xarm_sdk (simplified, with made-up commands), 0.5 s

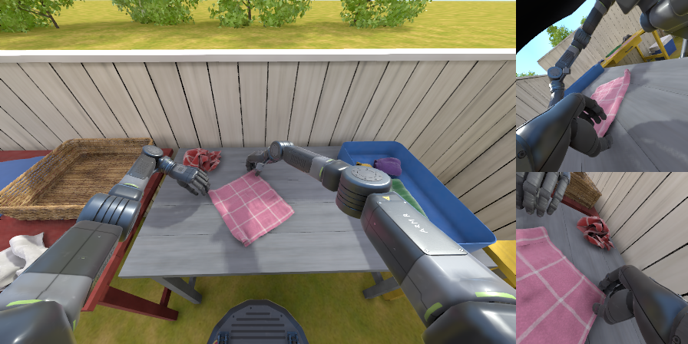R 660 18 809, 7 8 -99, 64 76 10, 18, tips 15 32 125, 22 65 126, 5 66 126, -13 69 123, -29 70 110. L 528 237 825, -11 -39 -91, 24 88 -40, 30, tips 15 -24 124, 21 -69 125, 4 -70 125, -13 -70 122, -28 -71 109. Base. Head 0 43. Camera 98 2 1383, 70 0 -71, 0 -100 0
right.set_servo_cartesian([660.1, 18.4, 809.4, 174.0, 0.0, 140.3])
right.set_gripper_position(163)
right.move_thumb(15.4, 32.0, 124.6)
right.move_index(22.4, 65.2, 126.4)
right.move_middle(4.8, 65.7, 126.0)
right.move_ring(-13.5, 68.8, 122.8)
right.move_little(-28.8, 69.6, 110.1)
left.set_servo_cartesian([528.1, 237.1, 824.9, -156.1, -0.1, 164.9])
left.set_gripper_position(268)
left.move_thumb(15.3, -24.2, 124.4)
left.move_index(20.9, -69.3, 125.1)
left.move_middle(4.1, -69.6, 125.3)
left.move_ring(-12.8, -69.6, 121.6)
left.move_little(-27.6, -71.5, 108.9)
base.move(0.0, 0.0, 0.0)
head.move(0.0, 43.0)

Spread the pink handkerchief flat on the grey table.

right.set_servo_cartesian([664.2, 23.7, 814.5, 174.0, 0.0, 140.3])
right.set_gripper_position(326)
right.move_thumb(14.9, 20.4, 124.5)
right.move_index(21.1, 72.5, 125.5)
right.move_middle(3.7, 73.0, 125.0)
right.move_ring(-12.5, 73.1, 121.3)
right.move_little(-27.5, 74.5, 109.1)
left.set_servo_cartesian([528.1, 236.9, 825.0, -156.2, -0.1, 164.9])
left.set_gripper_position(267)
left.move_thumb(15.2, -24.3, 124.4)
left.move_index(20.9, -69.2, 125.1)
left.move_middle(4.1, -69.5, 125.3)
left.move_ring(-12.3, -70.4, 121.8)
left.move_little(-27.5, -71.6, 108.9)
base.move(0.0, 0.1, 0.0)
